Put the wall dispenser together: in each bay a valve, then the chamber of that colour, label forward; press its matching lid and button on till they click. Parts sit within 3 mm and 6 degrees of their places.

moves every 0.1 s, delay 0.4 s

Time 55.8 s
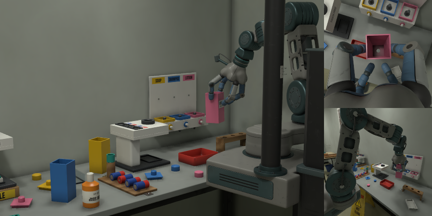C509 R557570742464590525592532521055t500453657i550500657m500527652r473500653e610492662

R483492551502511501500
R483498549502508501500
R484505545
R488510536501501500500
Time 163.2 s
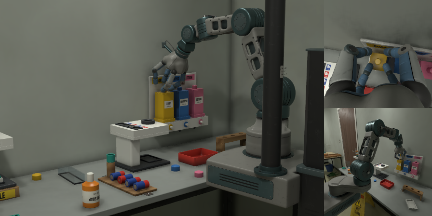C509 R500559769456580541590541515049t500466658i534500657m500533658r467500658e574495687

Ri497500499
R500498499t500501500
R502494498
R501489493i499500500
R499484484
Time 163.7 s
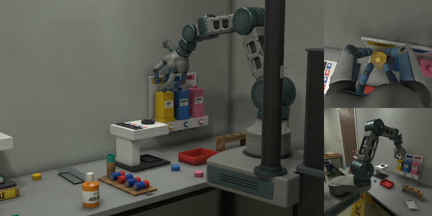C509 R501558768456580541590541515046t500467658i534500658m500532658r468500657e575495686

R490484471500499500500t500489500i510500500m500511500r489500500
R479488459500497499500
R471494452502493497500
R468499451503487495500
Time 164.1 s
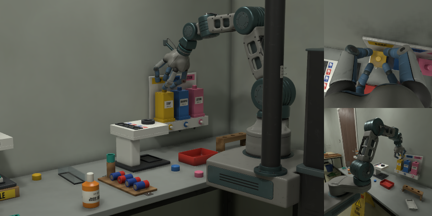C509 R502555767456580541590541515045t500468657i533500657m500532658r468500657e576494685

R466501453505481493500
R465504455506477492500
R463506455507474492500
R462509456508472492500
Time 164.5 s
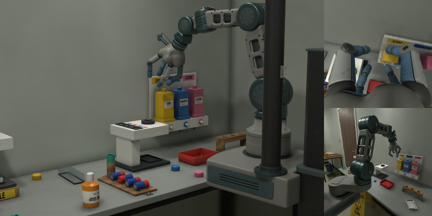C509 R496550754456580540590540519063t500458658i540500658m500540658r460500658e577491677

R461511459508472493500
R459512460508472494500
R458513461508472495500
R458516462509472496500e472508503
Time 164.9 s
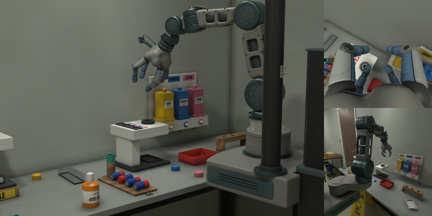C509 R480552731453582532581527551066t500457658i542500658m500542658r457500658e572490673

R458518465509472496500
R459519467509473497500
R456520468509473498500
R455522469510472499500
